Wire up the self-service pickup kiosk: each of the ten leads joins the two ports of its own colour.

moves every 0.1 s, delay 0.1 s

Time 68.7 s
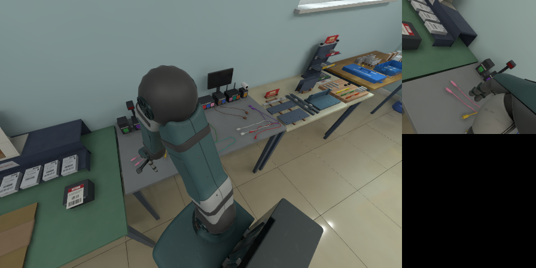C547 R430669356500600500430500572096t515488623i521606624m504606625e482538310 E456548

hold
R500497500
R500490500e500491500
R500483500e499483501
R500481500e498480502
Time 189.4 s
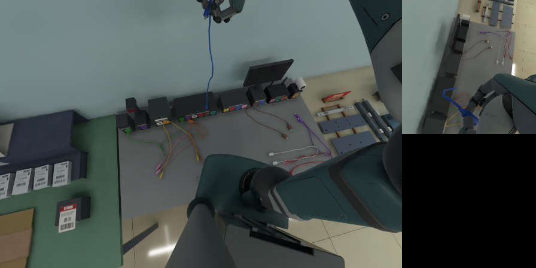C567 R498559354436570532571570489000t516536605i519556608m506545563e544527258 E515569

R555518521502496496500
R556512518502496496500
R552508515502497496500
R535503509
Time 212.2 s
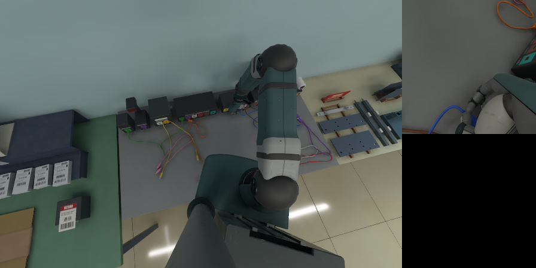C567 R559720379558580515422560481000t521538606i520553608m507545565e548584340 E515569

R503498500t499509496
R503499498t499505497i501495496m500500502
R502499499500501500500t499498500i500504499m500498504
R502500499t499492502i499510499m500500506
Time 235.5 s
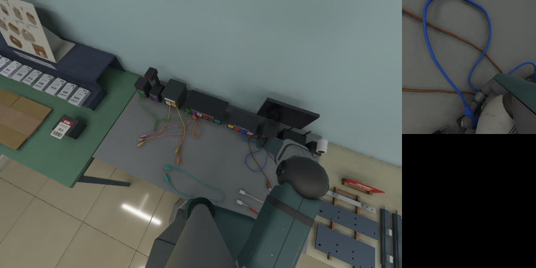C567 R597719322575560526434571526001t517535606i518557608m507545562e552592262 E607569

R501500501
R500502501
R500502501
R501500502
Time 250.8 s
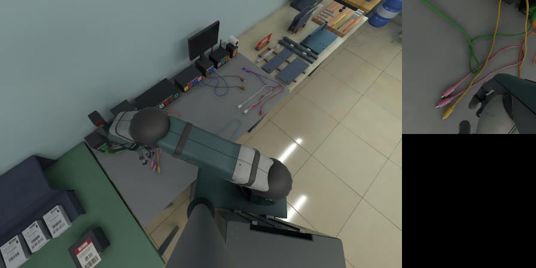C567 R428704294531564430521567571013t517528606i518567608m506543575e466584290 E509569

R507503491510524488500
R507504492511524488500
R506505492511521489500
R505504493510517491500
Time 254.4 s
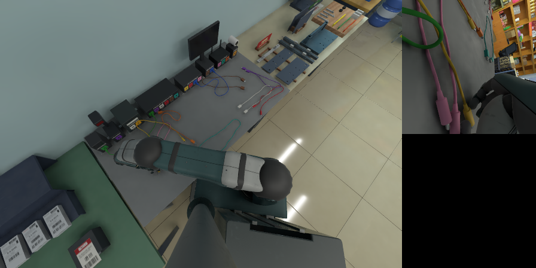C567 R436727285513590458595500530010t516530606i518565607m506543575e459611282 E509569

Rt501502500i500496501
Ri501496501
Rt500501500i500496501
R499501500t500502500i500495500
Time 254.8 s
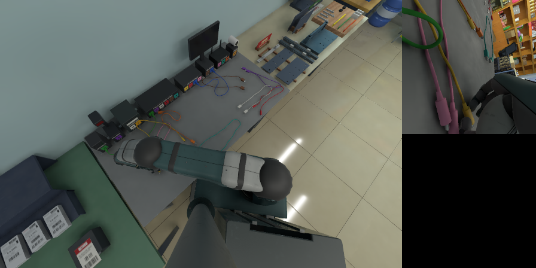C567 R436727285513590458595500530004t517533606i518561608m506543574e459611282 E509569

Rt500503500i500495500
Rt500503500i500500501
Rt501502499i501498499m500500499
Rt501505497i501494497m500500497
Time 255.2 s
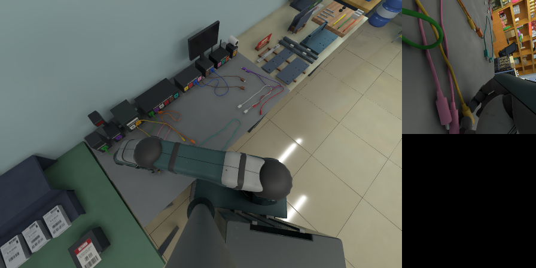C567 R435727285513590458595500530001t517535607i518559608m506543574e459611282 E509569

Rt501508495i501491495
Ri501492496m500500497
Rt502509495i502491496m500500497
Rm500500497
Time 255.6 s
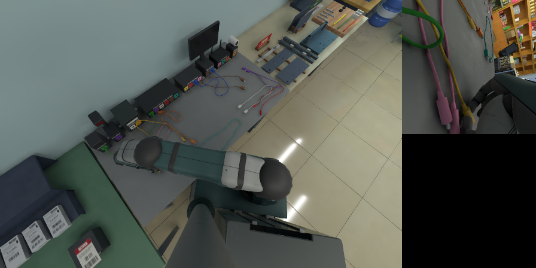C567 R436727285513590458595500530001t517535606i518558607m506543571e459611282 E509569

Rm500500497
hold
R500500501t501511494i501490495m500500497
R500494501t501512494i502488494m500500497
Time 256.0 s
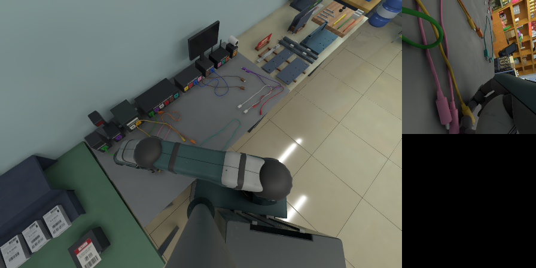C567 R436727284513590458595500530000t518535606i519557607m506543567e459611282 E509569

R500487501t501513494m500500497
R500477503t500509496i500491496m500501497
R502470506500502500500t501505498i497495497
R502460516500504500500
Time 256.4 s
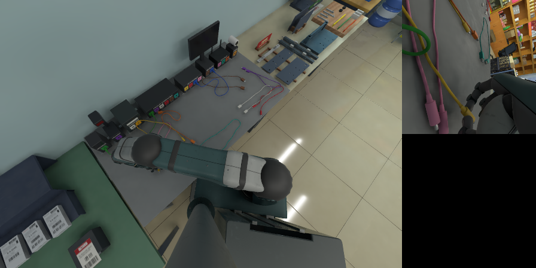C567 R436722285513590458595500530000t517536606i522557608m506544564e460607282 E509569

R503457523500506500500m500501499
R503468519500505500500t502506497
R502483510t502508496i501493496
R501487508500502499500t502507497
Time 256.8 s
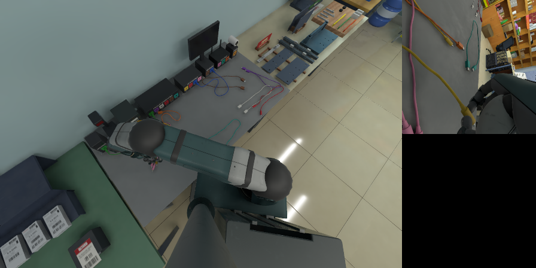C567 R436707293509590458597501523001t518535606i519557608m506545562e462593287 E509569

R502480513500504499500t501506497i501495497
R504468522500506499500
R505458528500507500500
R505453531500508500500
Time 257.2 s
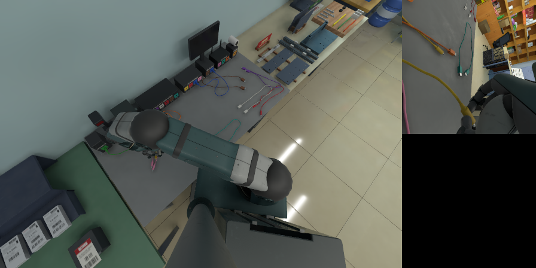C567 R438696300507590457599500517001t518535606i519557608m506545562e466588290 E509569

R506455529500507500500t501507497i501493497
R504471518t501509496i501492496
R502487507500502499500t501510495i501491495
R501488506500502499500t501508496i501492496
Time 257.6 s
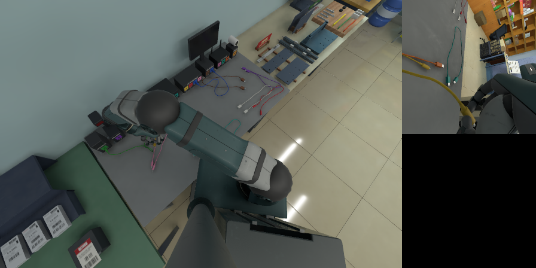C567 R439682309503590456600501508001t518535606i519557608m506545562e472577296 E509569

R502477514500503500500t501506497i500495497
R505463522500505501500
R507455525501506502500
R507451525502507502500
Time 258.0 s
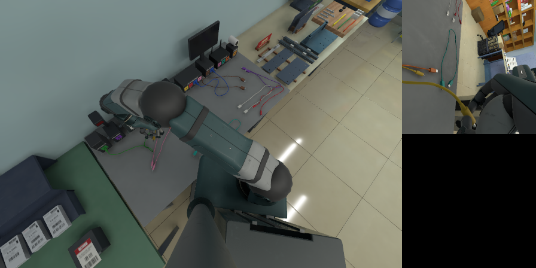C567 R441670316500590456600501503001t518535606i518557608m506545562e476573298 E509569

R506454522502506502500
R504471514t501507497i501493497
R501487506500501501500t501506497i501494497
R501486505501501501500
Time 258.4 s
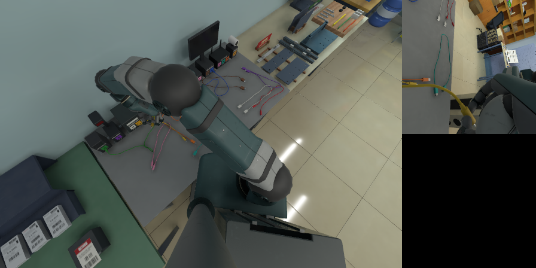C567 R443655324495591458600504496001t518535606i518557608m506545562e483564301 E509569

R502472509502502503500
R505457514504503506500
R506449515506504508500
R505445514507504509500
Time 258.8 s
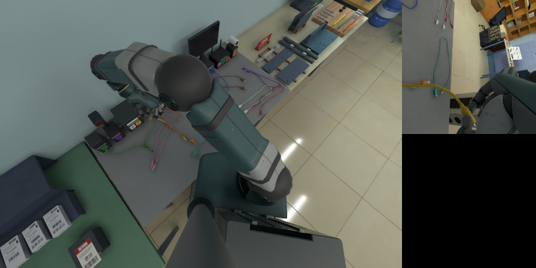C567 R444643328488592462599510493001t518535606i518557608m506545562e488558300 E509569

R504444513507503510500
R504445513508503511500
R504445512508503511500
R504444511508503511500
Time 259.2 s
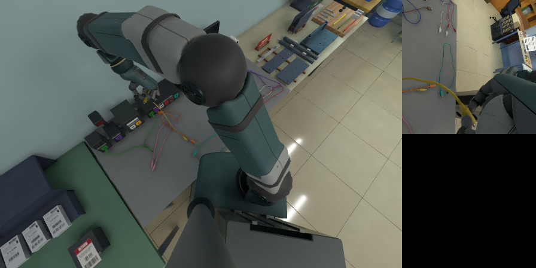C567 R445620335472592474596526490001t518535606i518557608m506545562e500546295 E509569

R503444510509502511500
R503444511509503511500
R504445511509503511500
R504444511510502511500
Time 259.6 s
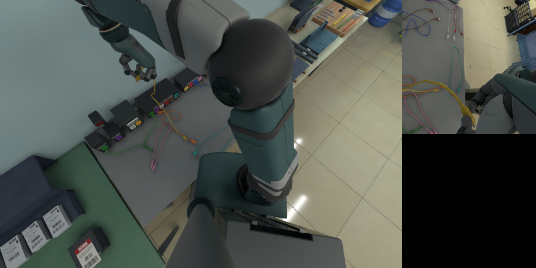C567 R446597340457589486590542490001t518535606i518557608m506545562e510538290 E509569

R503445510510502512500
R503445509510502511500i501494496
R503445510510502511500t501508497i502492496
R503445511510502511500t501509496i502491495
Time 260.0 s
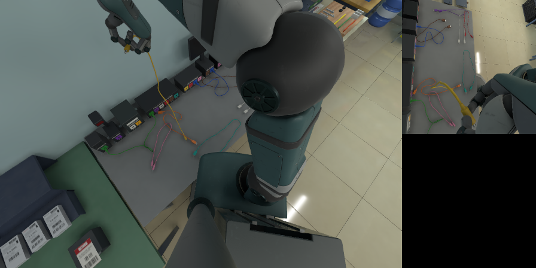C567 R446573344443582500582557495001t518535606i518557608m506545562e517533285 E509569

R504447510510503511500t501510495i502490494
R504451509509503510500t501511494i502489493
R503458508508502508500t501513493i502488492
R501475506505501505500
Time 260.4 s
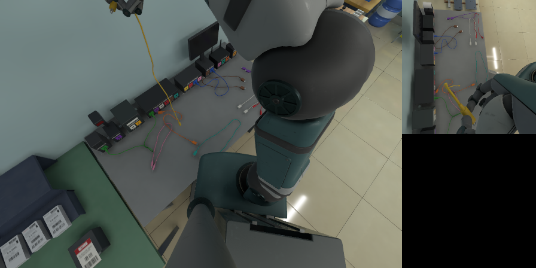C567 R448552349432572512573569500000t518536606i523556607m506545562e521532283 E509569

Ri498487492
hold
R500500499
hold
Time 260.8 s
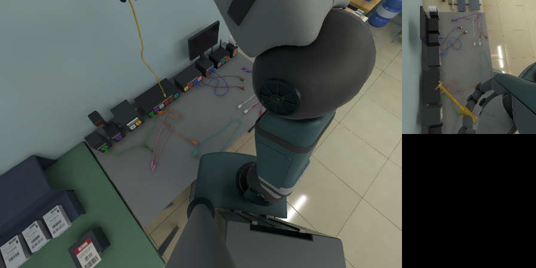C567 R448548350430570515571571502000t517536606i522556608m506545562e521532283 E509569

hold
hold
hold
Rt504513494
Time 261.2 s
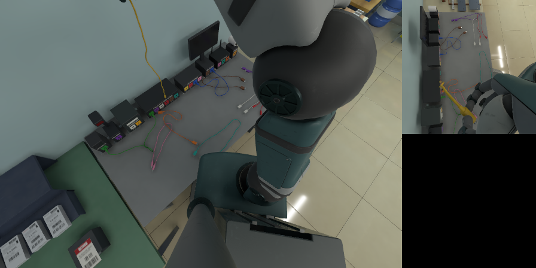C567 R448548350430570515571571502000t517536606i522556608m506545562e521532283 E509569

hold
hold
hold
hold
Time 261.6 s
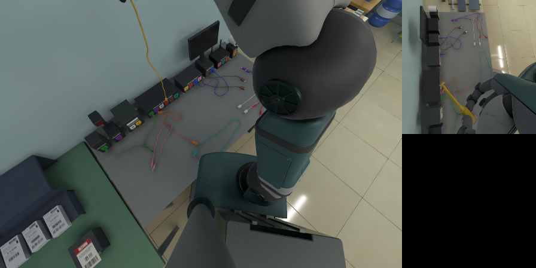C567 R448548350430570515571571502000t518536606i522556608m506545562e521532283 E509569

hold
hold
hold
hold
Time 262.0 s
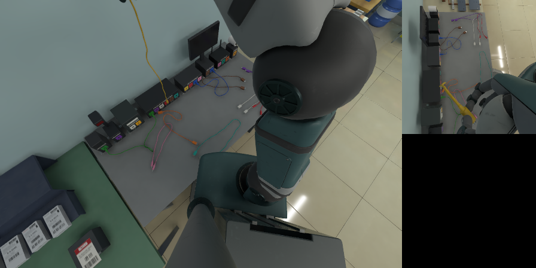C567 R448548350430570515571571502000t518536606i522556608m506545562e521532283 E509569

hold
hold
hold
hold
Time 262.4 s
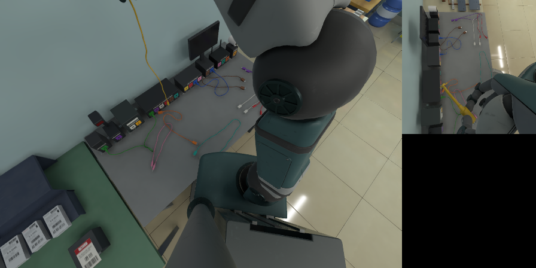C567 R448548350430570515571571502000t518536606i522556608m506545562e521532283 E509569

hold
hold
hold
hold
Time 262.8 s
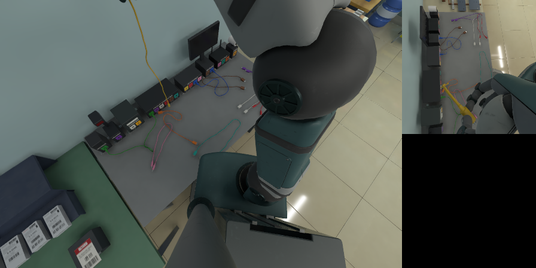C567 R448548350430570515571571502000t518536606i522556608m506545562e521532283 E509569

hold
Rt504513494i500486491
hold
hold
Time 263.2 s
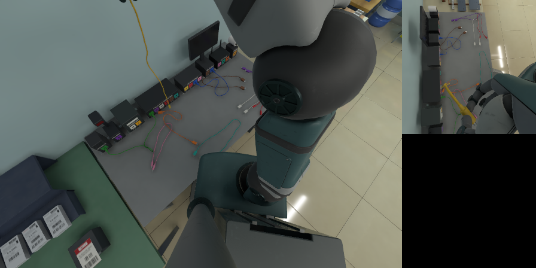C567 R448548350430570515571571502000t519536606i519556608m506545562e521532283 E509569

Rt502513493i502488492
hold
hold
Ri499487491
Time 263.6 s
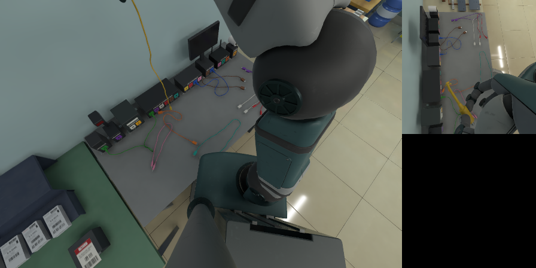C567 R448548350430570515571571502000t521535607i523556608m506545562e521532283 E509569

hold
hold
Ri502488492
hold
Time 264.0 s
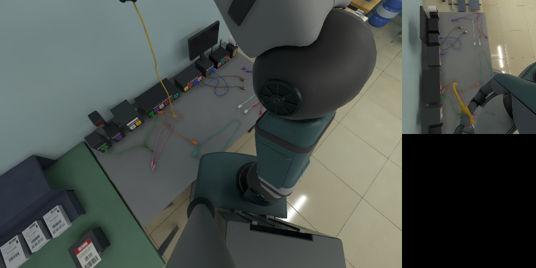C567 R448548350430570515571571502000t521535607i519556607m506545562e521532283 E509569

hold
hold
hold
hold
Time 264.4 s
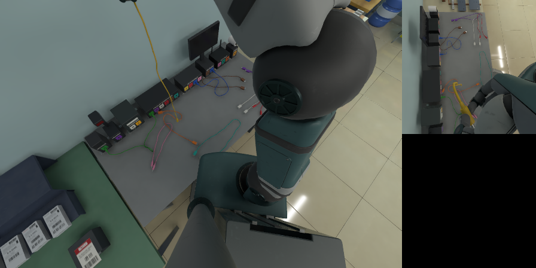C567 R448548350430570515571571502000t521535606i519556607m506545562e521532283 E509569

hold
hold
hold
hold
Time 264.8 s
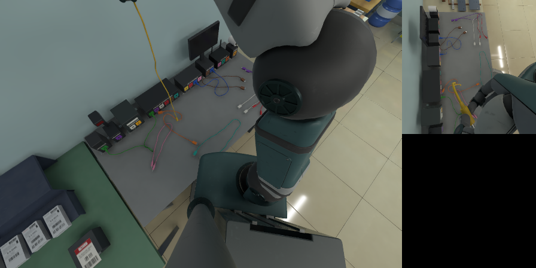C567 R448548350430570515571571502000t521535606i519556607m506545562e521532283 E509569

hold
hold
Rt499513493
hold
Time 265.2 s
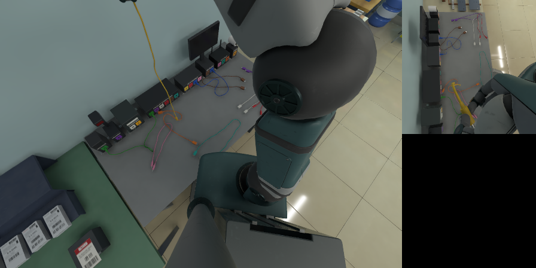C567 R448548350430570515571571502000t521535606i519556607m506545562e521532283 E509569

hold
hold
hold
hold
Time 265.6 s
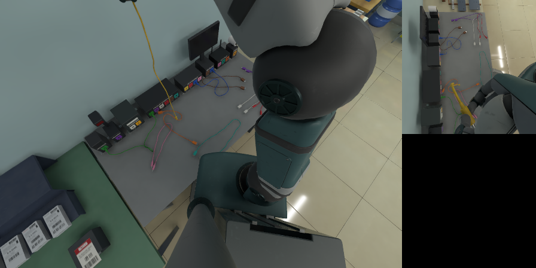C567 R448548350430570515571571502000t521535606i519556607m506545562e521532283 E509569

hold
hold
hold
hold
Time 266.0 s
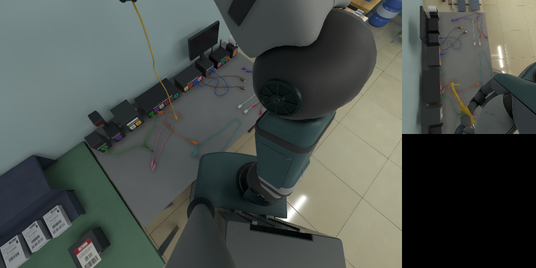C567 R448548350430570515571571502000t521535606i519556607m506545562e521532283 E509569

hold
hold
hold
hold
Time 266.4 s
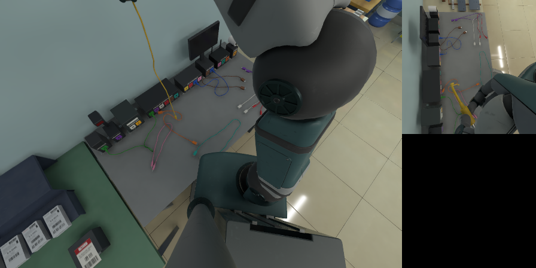C567 R448548350430570515571571502000t521535606i519556607m506545562e521532283 E509569

hold
hold
hold
Rt499513493
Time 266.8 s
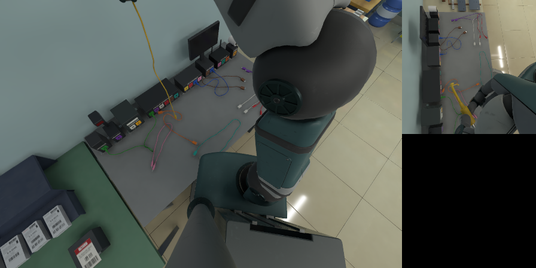C567 R448548350430570515571571502000t521535606i519556607m506545562e521532283 E509569

hold
hold
hold
hold
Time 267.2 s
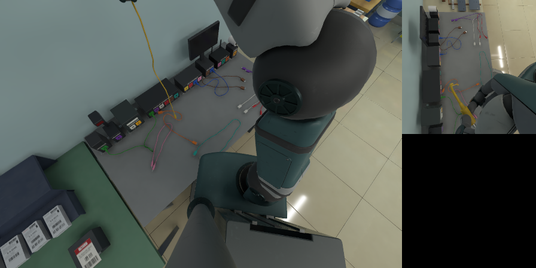C567 R448548350430570515571571502000t520536606i519556607m506545562e521532283 E509569

hold
hold
hold
hold
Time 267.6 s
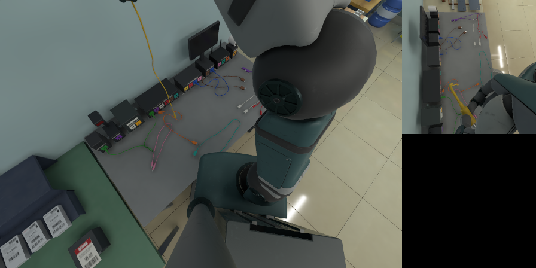C567 R448548350430570515571571502000t520536606i519556607m506545562e521532283 E509569

hold
hold
hold
hold
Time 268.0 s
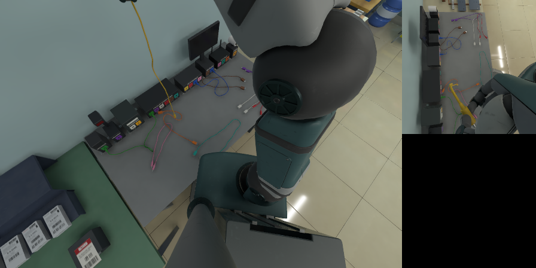C567 R448548350430570515571571502000t519536606i519556607m506545562e521532283 E509569

hold
hold
hold
hold
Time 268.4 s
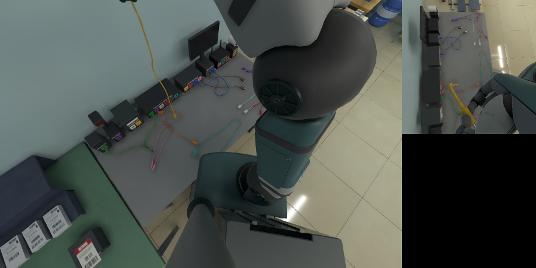C567 R448548350430570515571571502000t519536606i519556607m506545562e521532283 E509569

hold
hold
Rt499513493i503487492
hold
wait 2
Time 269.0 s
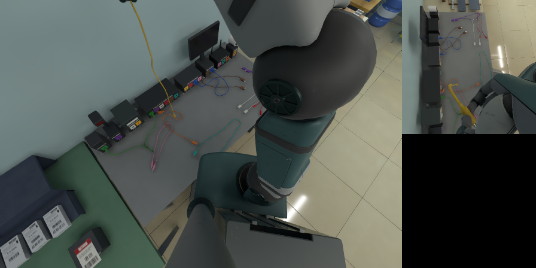C567 R448548350430570515571571502000t518536606i518557608m506545562e521532283 E509569

hold
hold
hold
hold
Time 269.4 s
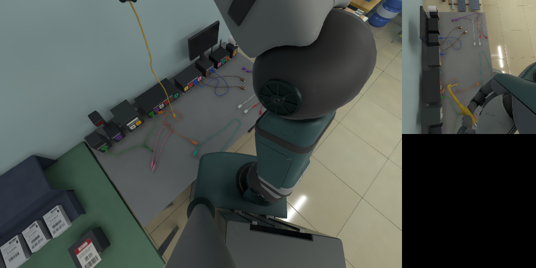C567 R448548350430570515571571502000t518536606i518557608m506545562e521532283 E509569

hold
hold
hold
hold
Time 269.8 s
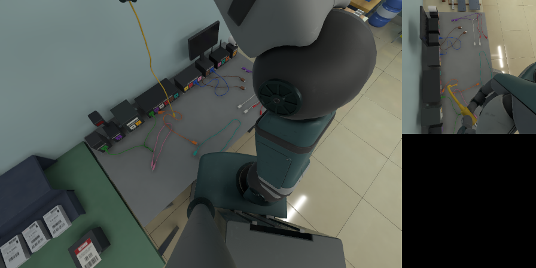C567 R448548350430570515571571502000t518536606i518557608m506545562e521532283 E509569

hold
hold
hold
hold
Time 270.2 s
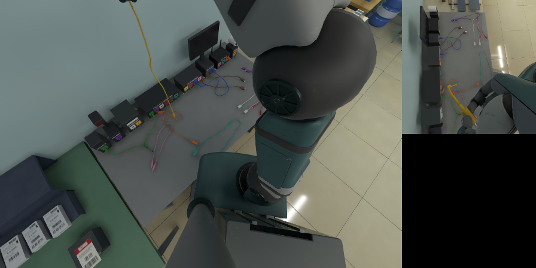C567 R448548350430570515571571502000t518536606i518557608m506545562e521532283 E509569

hold
R513500511503491499500
R526500521507482499500
R536499528509477498500
R539499529510475496500
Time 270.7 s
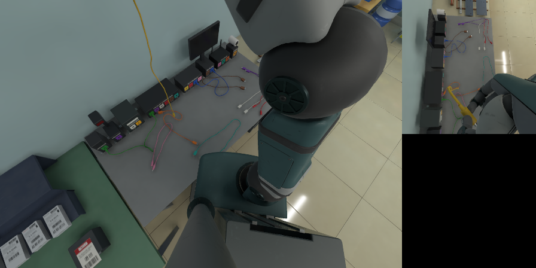C567 R452548354429570509570570513000t518536606i518557608m506545562e524531283 E509569

R538500530510474495500
R537500530510475494500
R538500530510475493500
R539500530510475493500
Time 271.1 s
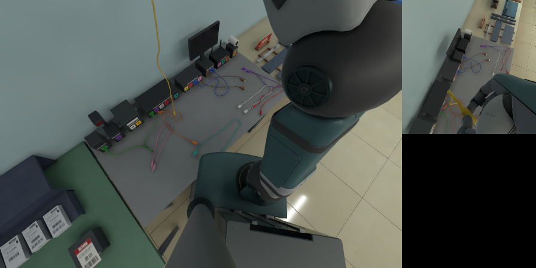C567 R467548364433574494564561547000t517536606i518557608m506545562e530530283 E509569

R538502530510475491500
R537504530510474491500
R537507529510474490500
R537510529509474489500
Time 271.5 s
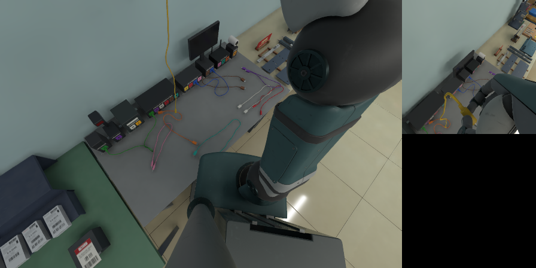C567 R482549376447583483548546575000t517536606i518557608m506545562e532531287 E509569

R536518528507475488500
R534527526506476488500
R528539522503480490500
R521544516501484492500
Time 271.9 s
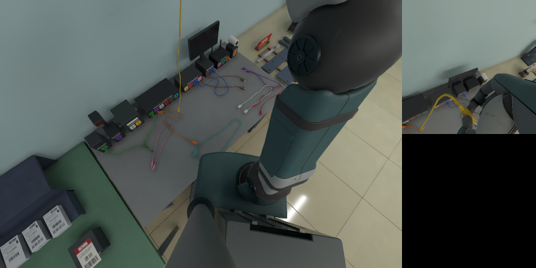C567 R497557387468592476524532592000t517536606i518557608m506545562e534532292 E509569

R512537509499491495500
R505525504
R502519500498499499500t501510495i503488492
R501522499498499499500t500506497i502491494
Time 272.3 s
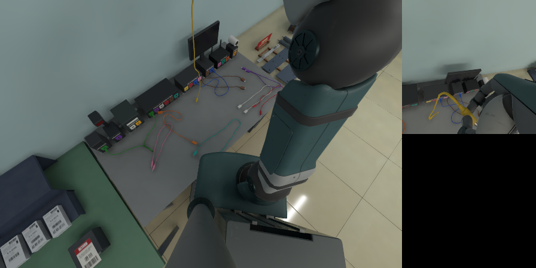C567 R503571391480594472512531594000t517536606i518557608m506545562e535533293 E509569

R497535498497497498500t500504498i502493495
R493549497497494498500
R487556494497490497500
R483556491498486496500t501507497i501492495
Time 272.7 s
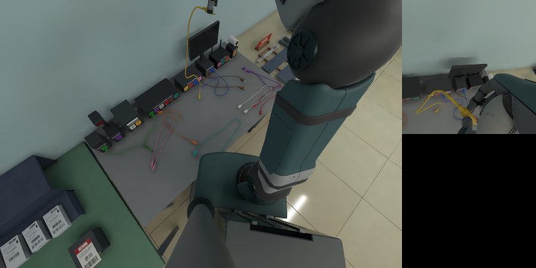C567 R502582390483593468510534594001t517535606i519556608m506545562e534533294 E509569

R478553488499481496500t501509496i501491494
R474549487500479496500t501510496i501490494
R477536489501482496500t501511495i502489493
R483523492501486498500t502513495i503488492
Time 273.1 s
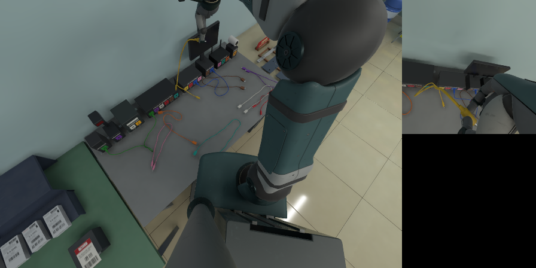C567 R494608386498593463488536592001t517535606i519556607m506545562e531534296 E509569

R488514494501490499500t502513494i503487491
R489513493501491499500t501509496i501490493
R481522490502485498500t501505499i502493496
R472533486503478496500
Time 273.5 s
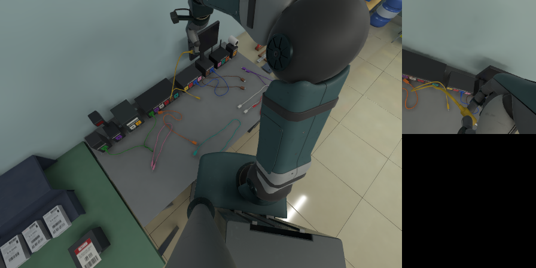C567 R489616383507593465474536590000t517535606i518556608m506545562e529535297 E509569

R467539483503473495500t501505498
R466540483503472495500t501507497i501492495
R466540482504472496500t501509496i501491494
R466541482504472496500t501510495i501490493
